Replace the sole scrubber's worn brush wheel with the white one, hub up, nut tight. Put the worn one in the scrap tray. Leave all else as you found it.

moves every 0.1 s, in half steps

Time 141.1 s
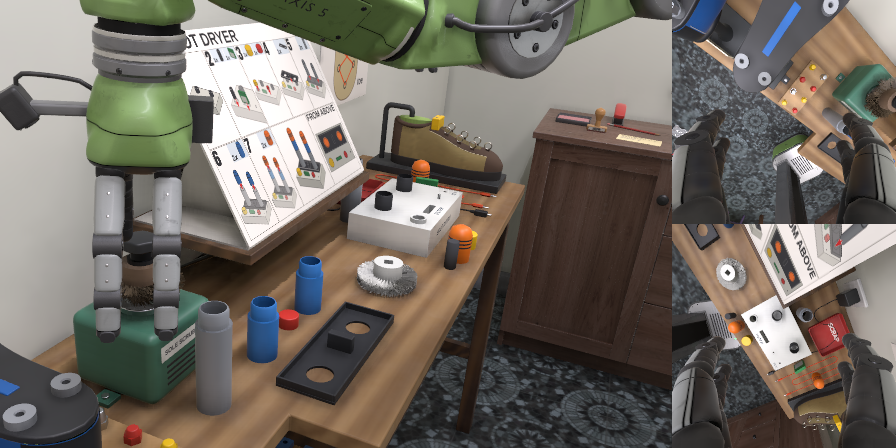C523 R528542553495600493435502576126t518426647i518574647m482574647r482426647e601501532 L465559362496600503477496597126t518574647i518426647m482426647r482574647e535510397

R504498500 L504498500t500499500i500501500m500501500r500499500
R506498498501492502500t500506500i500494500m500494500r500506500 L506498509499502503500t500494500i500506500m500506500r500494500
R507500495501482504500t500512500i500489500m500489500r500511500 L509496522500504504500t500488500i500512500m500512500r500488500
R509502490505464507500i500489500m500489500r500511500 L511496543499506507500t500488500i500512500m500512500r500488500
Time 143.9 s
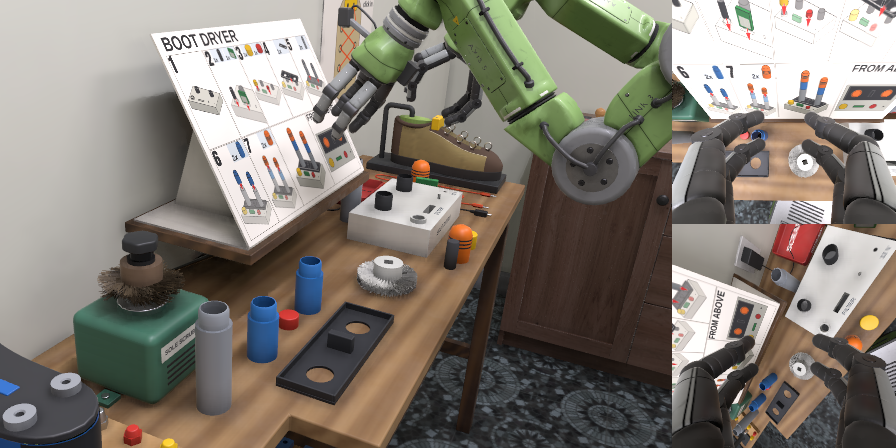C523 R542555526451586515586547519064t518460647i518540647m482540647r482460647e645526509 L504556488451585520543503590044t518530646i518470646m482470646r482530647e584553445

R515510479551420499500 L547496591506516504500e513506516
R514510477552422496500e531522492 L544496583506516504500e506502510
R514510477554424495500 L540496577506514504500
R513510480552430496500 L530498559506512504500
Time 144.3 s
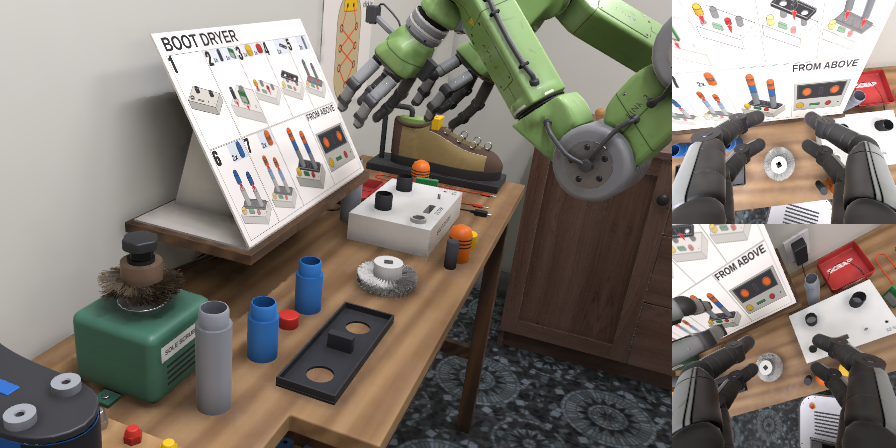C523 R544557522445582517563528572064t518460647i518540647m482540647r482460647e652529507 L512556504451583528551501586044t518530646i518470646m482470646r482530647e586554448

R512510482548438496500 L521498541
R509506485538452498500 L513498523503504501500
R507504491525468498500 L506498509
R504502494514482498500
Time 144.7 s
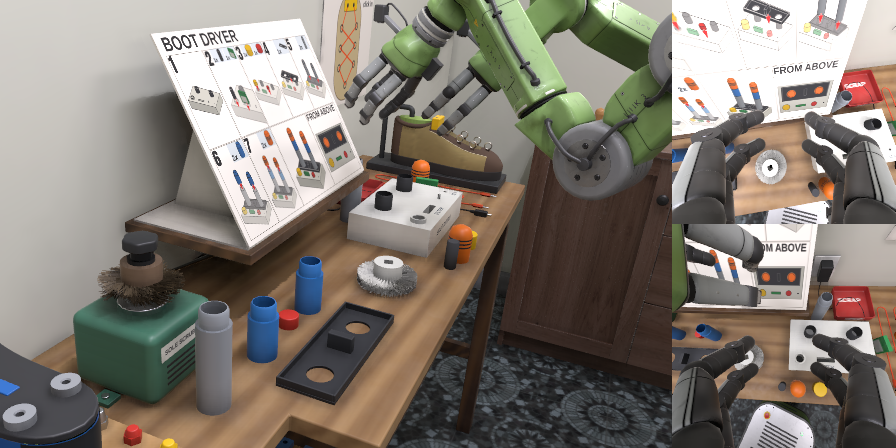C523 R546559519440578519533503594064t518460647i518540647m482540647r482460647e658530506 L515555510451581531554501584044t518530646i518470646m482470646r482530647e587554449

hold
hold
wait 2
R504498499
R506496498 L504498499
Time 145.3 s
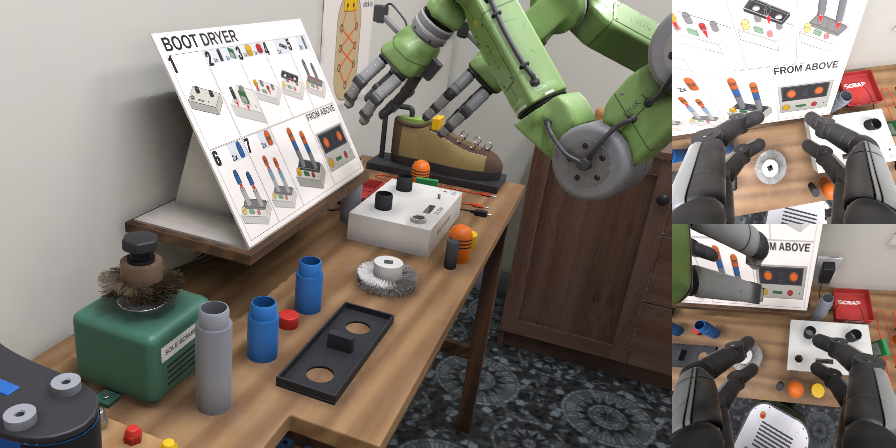C523 R546559518440578519530500595064t518460647i518540647m482540647r482460647e658530506 L514555510451581531554500584044t518530646i518470646m482470646r482530647e587554449

hold
L504498499
hold
hold
B500501501
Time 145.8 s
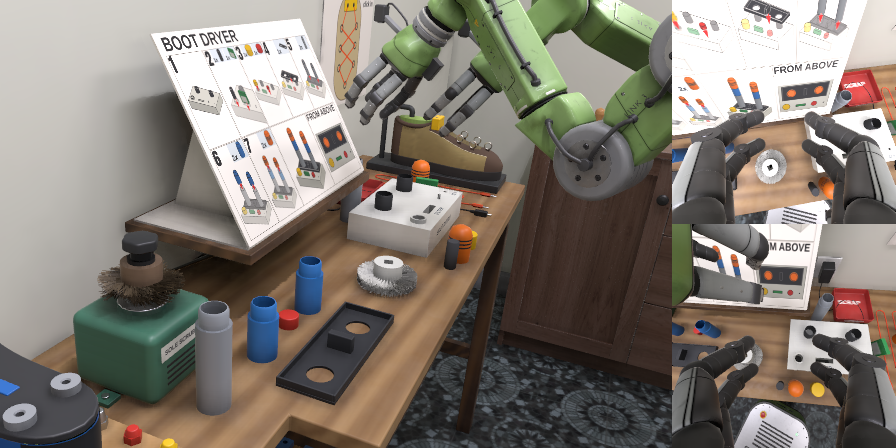C523 R546559518440578519530500595064t518460647i518540647m482540647r482460647e658530506 L515555510451581531554500584044t518530646i518470646m482470646r482530647e587554449

B500507509
L502498499 B500519524
B499532539
B499542552
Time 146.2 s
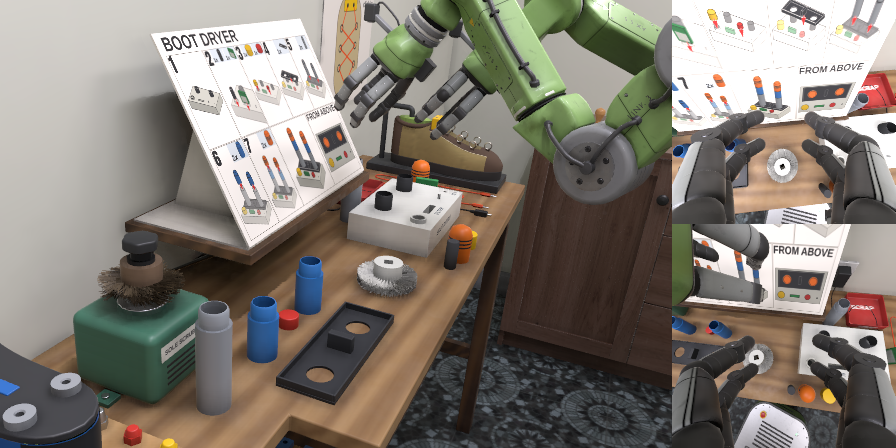C523 R539559508439578514524501597064t518460647i518540647m482540647r482460647e650530501 L508555498449581527548501587044t518530646i518470646m482470646r482530647e583554440

B498550562
B497554567
R504498499 B497555568
B498551565
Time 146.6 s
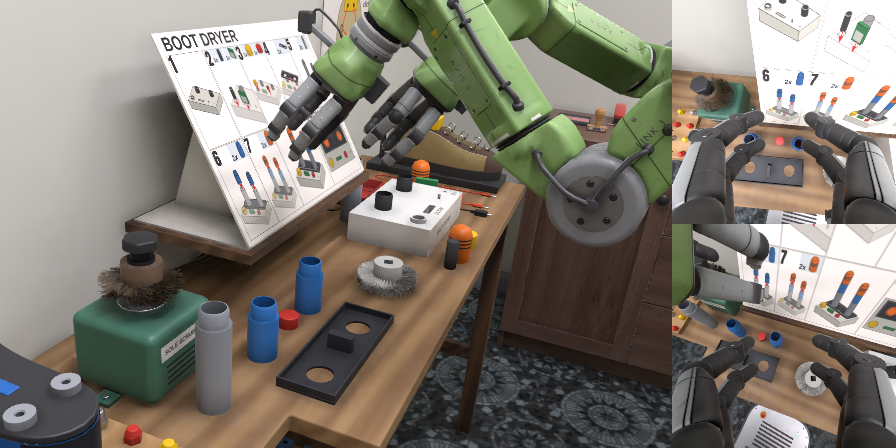C523 R515559466438578503505500600064t518460647i518540647m482540647r482460647e628530483 L487556450445582518531500595044t518530646i518470646m482470646r482530647e573554410

B498546558
B498537547
B499526534
B500514518
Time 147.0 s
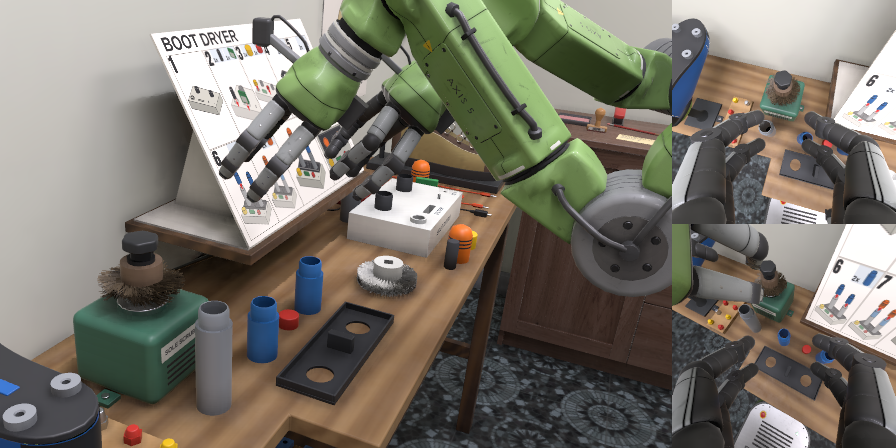C523 R506559436438578495491500600064t518460647i518540647m482540647r482460647e614530467 L480555416443582510518500598044t518530646i518470646m482470646r482530647e570554387

hold
hold
hold
hold
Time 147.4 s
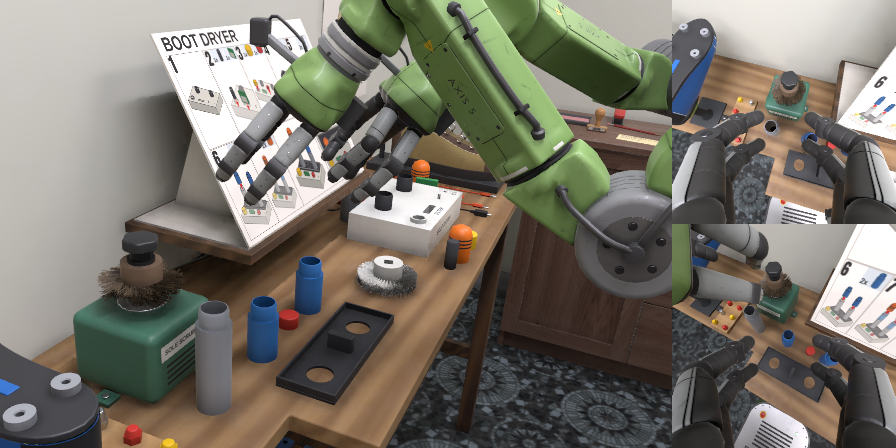C523 R505559434438578493489500599064t518460647i518540647m482540647r482460647e613530466 L479555413443581509516501599044t518530646i518470646m482470646r482530647e570554385

hold
hold
hold
hold
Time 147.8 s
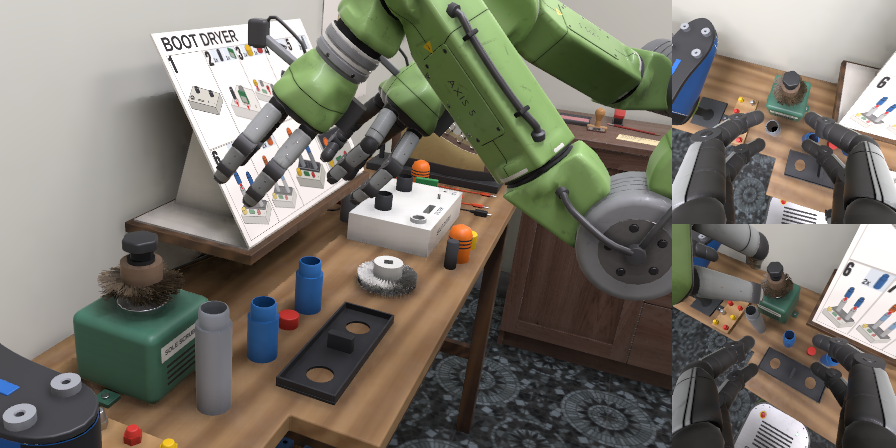C523 R505559432438578493489500599064t518460647i518540647m482540647r482460647e613530466 L479555412443581509516500599044t518530646i518470646m482470646r482530647e570554385

hold
L490500506495504493500
L471504509490512485500
L448510515485520474500
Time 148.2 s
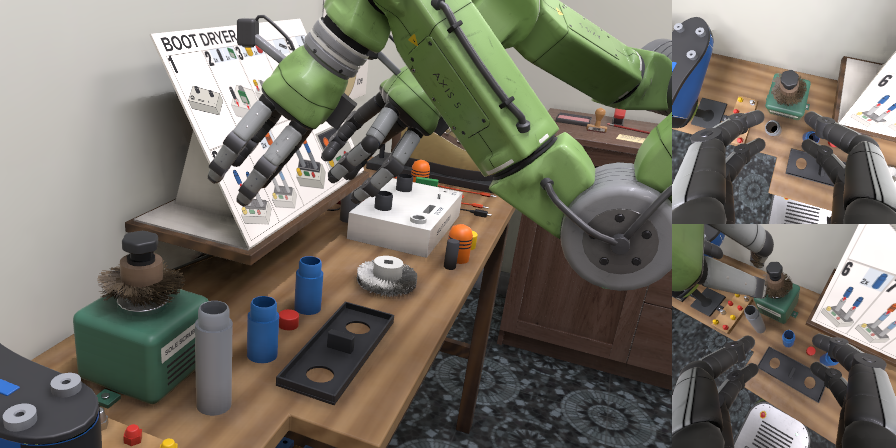C523 R505559433438578493489500599064t518460647i518540647m482540647r482460647e613530466 L477556413446584508518502598044t518530646i518470646m482470646r482530647e564552387

L429514518481526464500
L417516523479534459500
L414520526482538455500
L419522524485536458500
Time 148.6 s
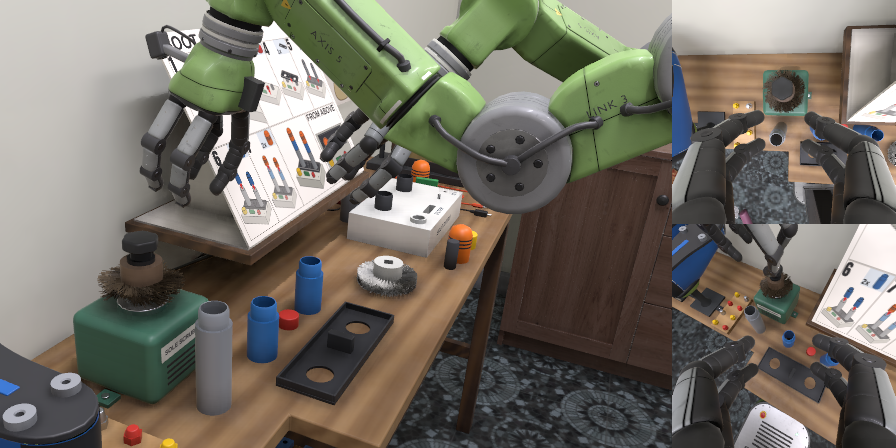C523 R504559432438578493489500599064t518460647i518540647m482540647r482460647e613530466 L460561418477597503544507590044t518530646i518470646m482470646r482530647e539536394

L430522520489532463500
L450516514494524474500
L469508508498514484500
L487504505500508494500
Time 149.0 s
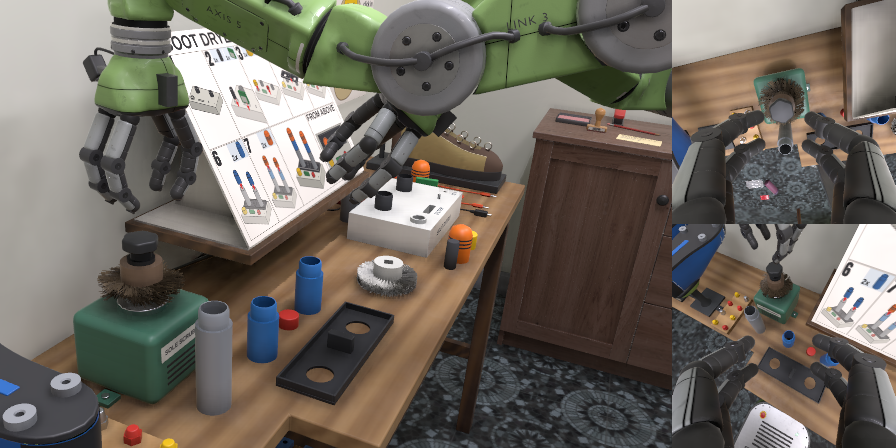C523 R504559433438578493489500599064t518460647i518540647m482540647r482460647e613530466 L448565421500600500560501580044t518530646i518470646m482470646r482530647e521518399

L496500501
L503500501501502502500
hold
hold
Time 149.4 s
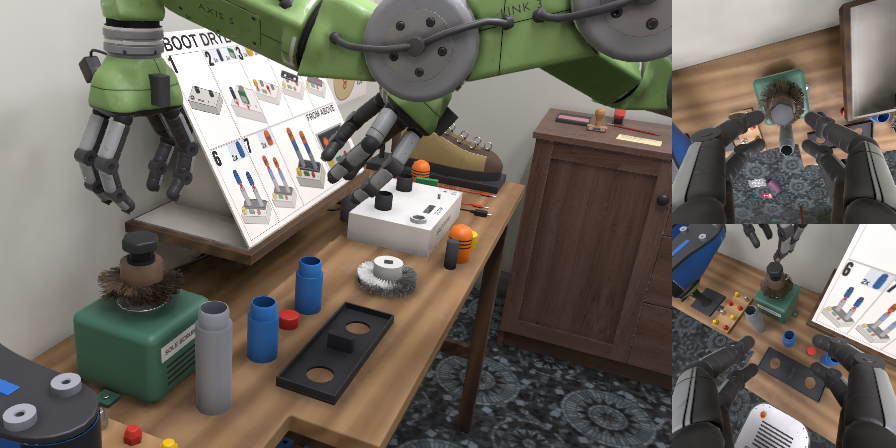C523 R505559432438578493489500599064t518460647i518540647m482540647r482460647e613530466 L448565422500600500562500579044t518530646i518470646m482470646r482530647e520517399

hold
L502510499
L502520499
L502532499
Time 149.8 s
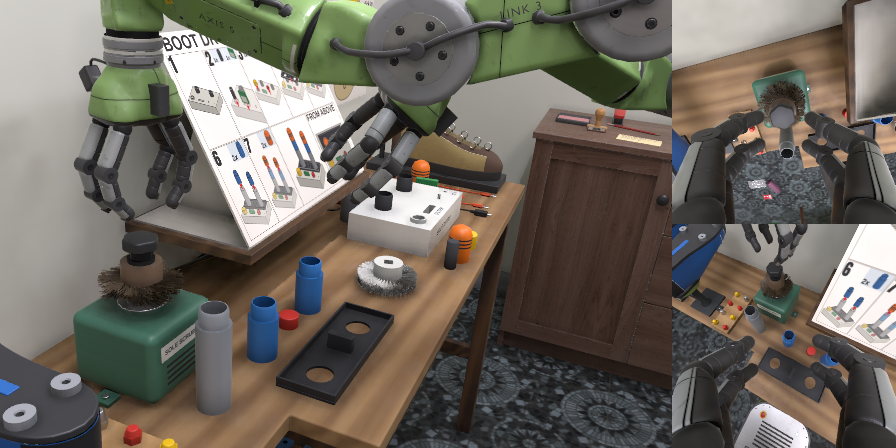C523 R505559432438578493489500599064t518460647i518540647m482540647r482460647e613530466 L447569422500600500562500579044t518530646i518470646m482470646r482530647e520518399

L501540497
L501542497t500496500i500506499m500506499r500494499
L502538499t500498500i500502500m500502500r500498500
L503530501t500493500i500507500m500507500r500493500
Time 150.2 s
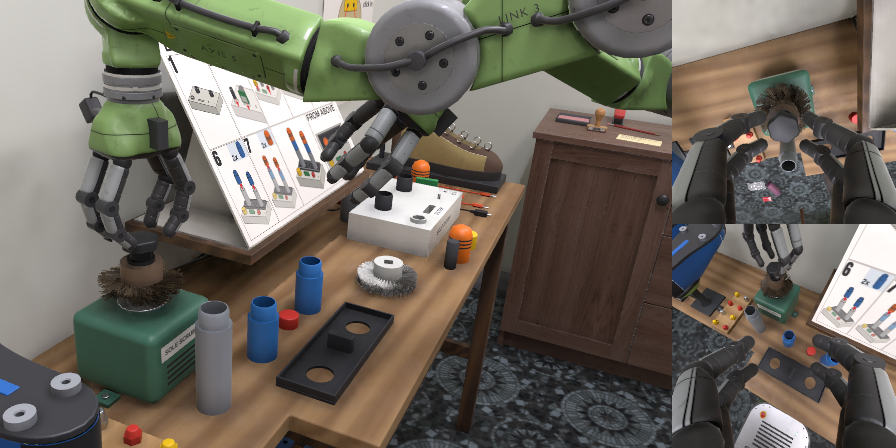C523 R505559432438578493489500599064t518460647i518540647m482540647r482460647e613530466 L447578421500600500562500579039t518528646i518473646m482473646r482527646e521520399

L503522501t500490500i500510500m500510500r500490500
L504512500t500489500i500511500m500511500r500489500
Lt500497499i500505499m500505499r500495499
Lt500488495i500518493m500519493r500482493
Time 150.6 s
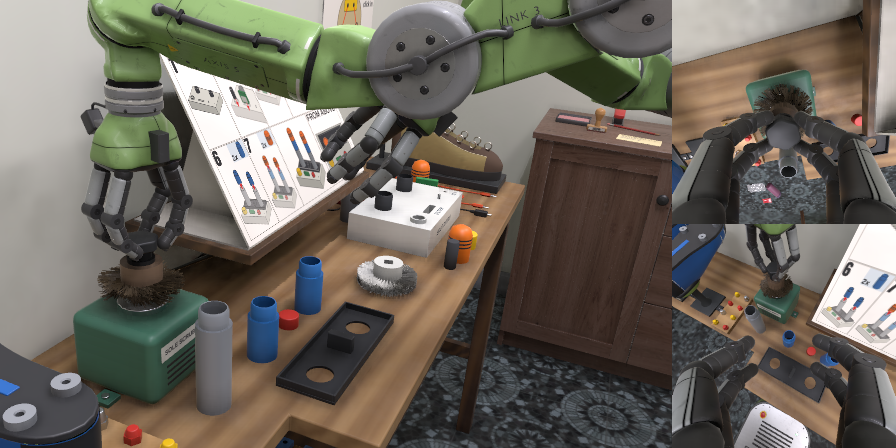C523 R505559432438578493489500599064t518460647i518540647m482540647r482460647e613530466 L447580421500600500562500579022t518519646i518481646m482480646r482519646e521520399

Lt500479490i500531484m500532484r500469484
Lt500474487i500537478m500538478r500463478
L503496501t500479490i500532483m500533482r500468483
L503496501500498500500t499479489i500533482m500534481r500467482
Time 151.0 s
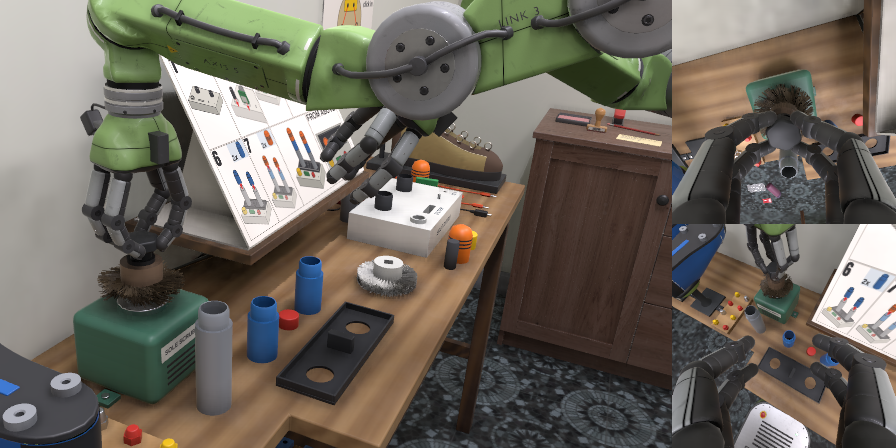C523 R505559432438578493489500599064t518460647i518540647m482540647r482460647e613530466 L447580421500600500562500579013t520514644i518485645m482484645r482515645e521521399

Lt499482491i500529484m500530484r500471484
Lt499486494i500524489m500525488r500476489
L503496501500496500500t499482491i500529484m500530484r500471484
L503496501500478500500t499480489i500533481m500534480r500467481
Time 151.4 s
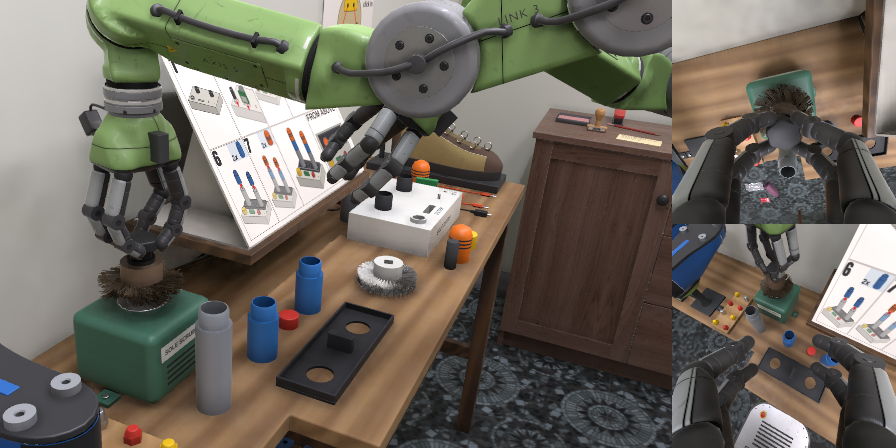C523 R505559432438578493489500599064t518460647i518540647m482540647r482460647e613530466 L447580421500600500560500580013t520514644i518485645m482484645r482516645e521520399

L503496501500454500500t499478488i500534480m500535479r500465480
L503496503500422500500r500466480
L503496503500396500500
L503496503501384502500
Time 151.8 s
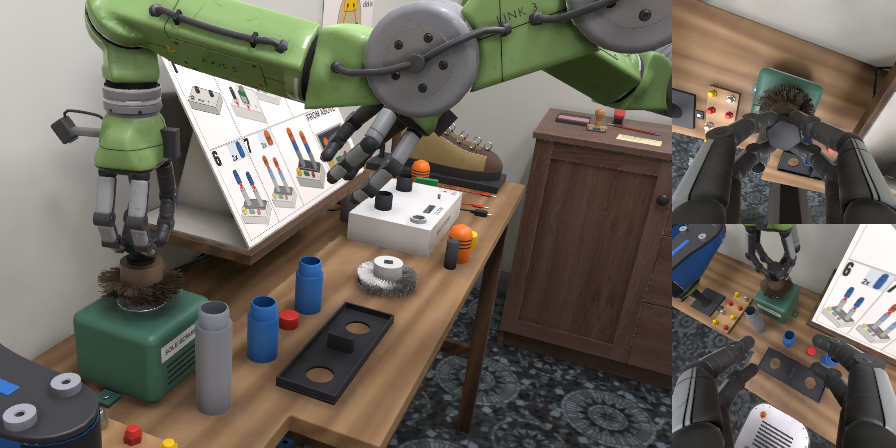C523 R505559432438578493489500599064t518460647i518540647m482540647r482460647e613530466 L447580421500600500502500600012t520513644i518485645m482484645r482515645e521520399

L503496501501382502500
L503496501500384500500
L501496504500382500500
L501496504500384500500
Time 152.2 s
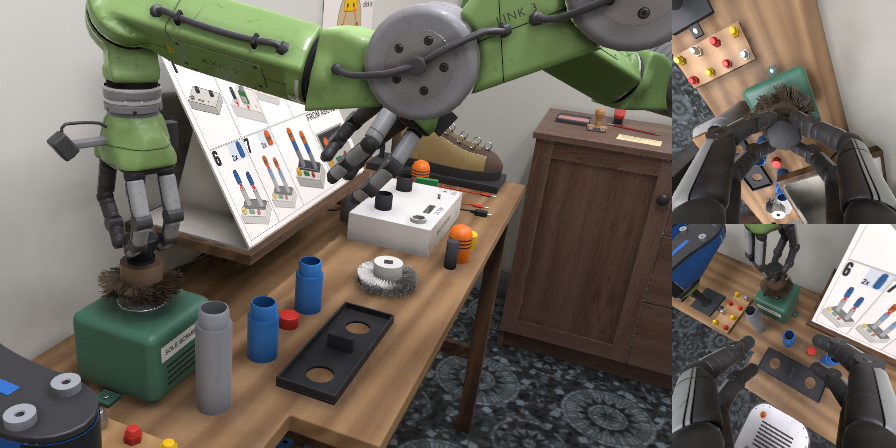C523 R505559432438578493489500599064t518460647i518540647m482540647r482460647e613530466 L447580421500600500425500566012t520513644i518485645m482484645r482515645e521521399

L503496503500382500500
L503496501500384500500
L501496502500384500500
L501496504500384500500
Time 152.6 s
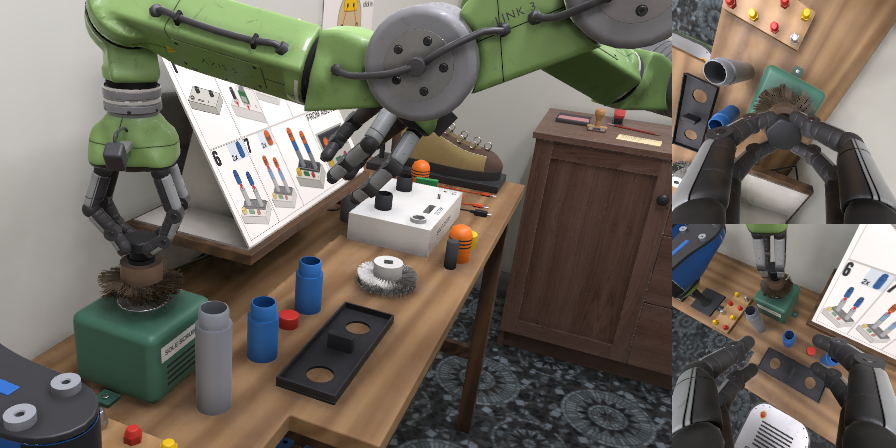C523 R505559432438578493489500599064t518460647i518540647m482540647r482460647e613530466 L447580421500600500401500486012t520513644i518485645m482485645r482515645e521521399

L503496503500384500500
L501496502500384500500
L501496502500384500500
L503496501500384500500
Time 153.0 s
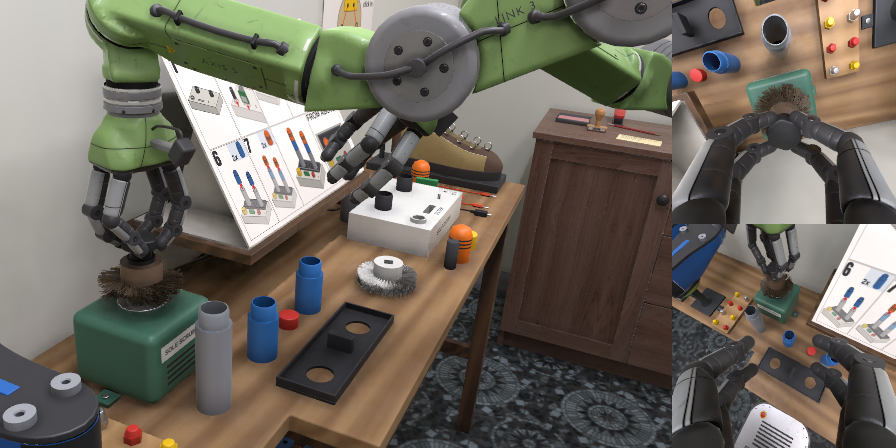C523 R505559432438578493489500599064t518460647i518540647m482540647r482460647e613530466 L447580421500600500446500416012t520513644i518485645m482485645r482515645e521521399

L503496501500384500500
L503496501500384500500
L503496501500382500500
L503496501500384500500
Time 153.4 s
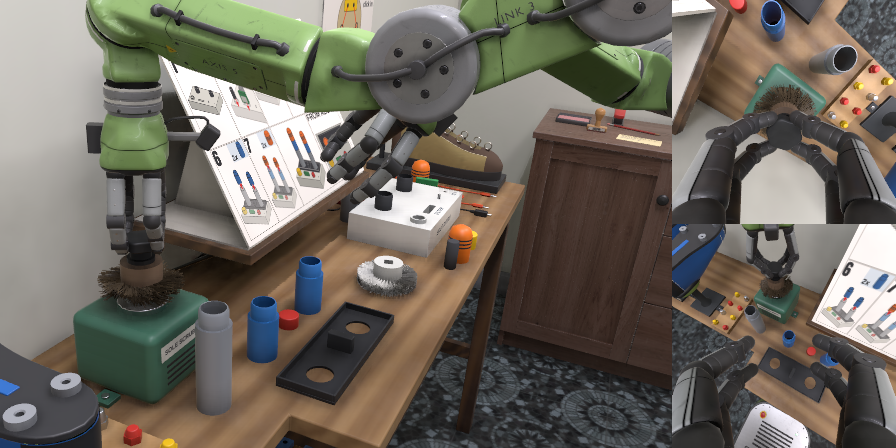C523 R505559432438578493489500599064t518460647i518540647m482540647r482460647e613530466 L447580421500600500529500404012t520513644i518485645m482485645r482515645e521521399

L503496503500384500500t499484492i500526486m500526486r500473486
L503496503500382500500t499495498i500510497m500510497r500490497
L503496501500384500500t500501500i500499500m500499500r500500501
L503496501500384500500t500501500m500499500r500501500
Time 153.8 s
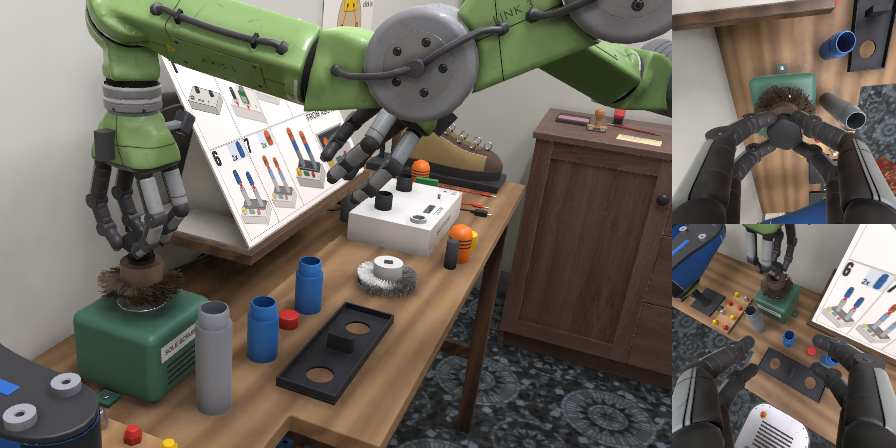C523 R505559432438578493489500599064t518460647i518540647m482540647r482460647e613530466 L447580421500600500591500459015t520515645i518484645m482483645r482518646e521521399

L503496501500392500500t500501499i500498499m500498499
L503498501501430502500t500501500i500498500m500498500r500501499
L503498503501482502500t499504500i500495500m500496500r500504499
L505498502500546500500t499507501i500493501m500494501r500505500
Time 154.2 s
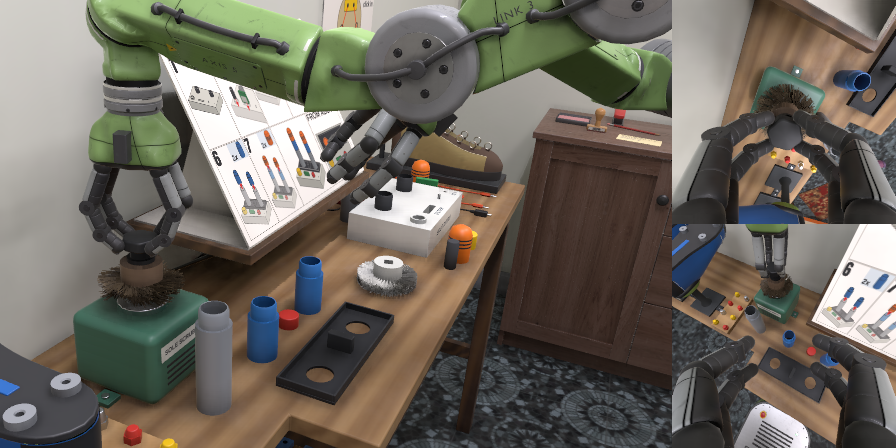C523 R505559432438578493489500599064t518460647i518540647m482540647r482460647e613530466 L447580421500600500600500494021t520518644i518481645m482480645r482521645e521521399

L504498500500596500500t498510502i500493501r500506501
L504498499500618500500t499506502i500496501m500496501r500505501
L502498499500620500500t499502501i500498501r500502501
L504498500500620500500
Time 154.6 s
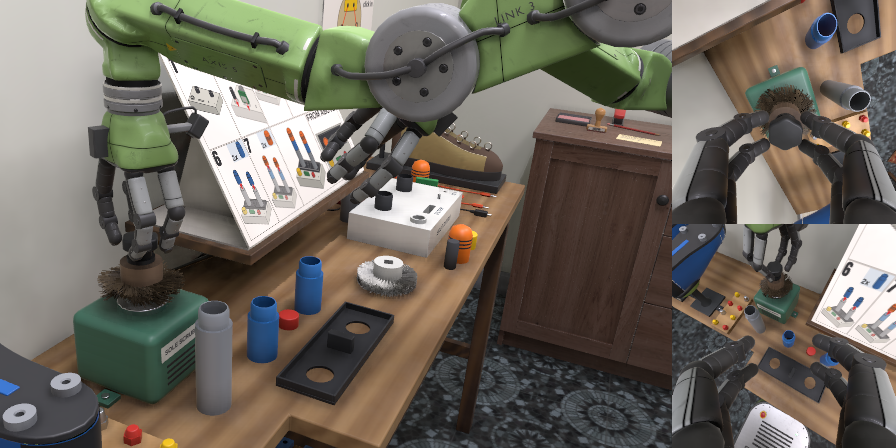C523 R505559433438578493489500599064t518460647i518540647m482540647r482460647e613530466 L447580422500600500561500421034t519525646i518475646m482476646r482526646e521521399

L504498500500620500500
L504500500500620500500
L502498499500620500500
L502498499500622500500
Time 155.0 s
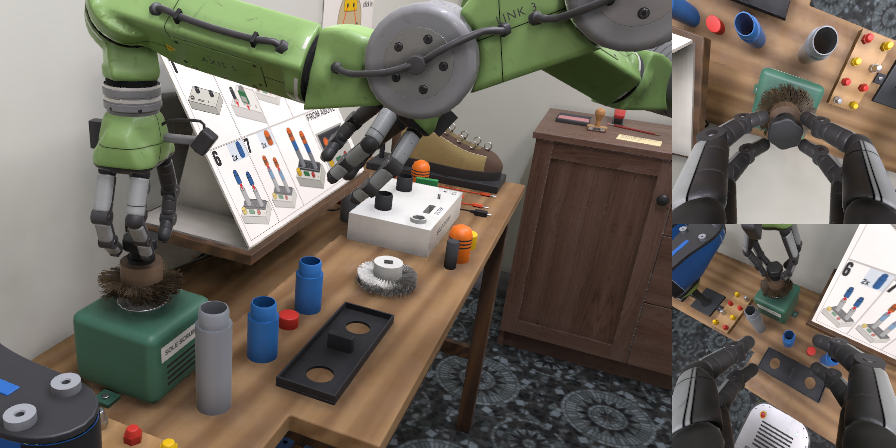C523 R505559432438578493489500599064t518460647i518540647m482540647r482460647e613530466 L447580421501600501476501403034t519525646i518475646m482476646r482525646e521520399

L503498501498620501500e498500501
L503496501499620503500
L504498500500622500500
L504496499500622500500
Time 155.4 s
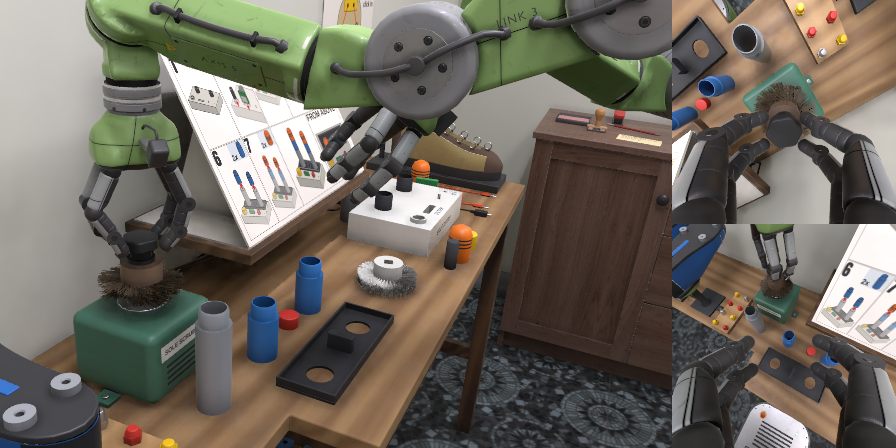C523 R505559432438578493489500599064t518460647i518540647m482540647r482460647e613531466 L447580422500600500409500458034t519525646i518475646m482476646r482525646e521521399

L504498499500620500500
L503498501500620500500
L503498501500620500500
L503498501500620500500
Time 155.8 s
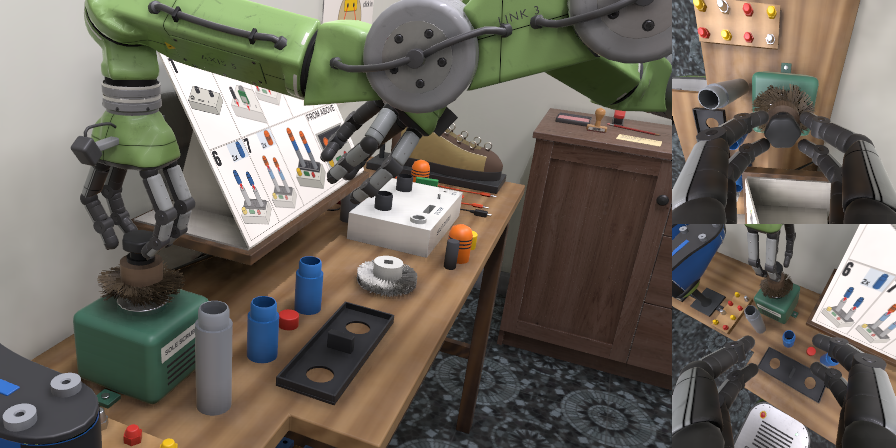C523 R505559432438578493489500599064t518460647i518540647m482540647r482460647e613531466 L447580422501600500410501544034t519525646i518475646m482476646r482525646e520519399

L504498499500620500500
L504498499501620502500
L504498499501622502500
L504498500500622500500
